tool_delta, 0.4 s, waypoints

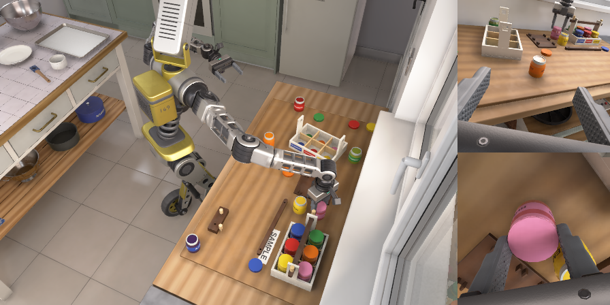R 296 1248 856, 1 100 0, -83 0 -56, 50. L -29 1125 1523, 59 17 -79, -80 0 -60, 90. Base. Camera 1328, -3 74 67, 100 4 0

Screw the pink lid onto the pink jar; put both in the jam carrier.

R500498503499500591490 L500500500 B500500500
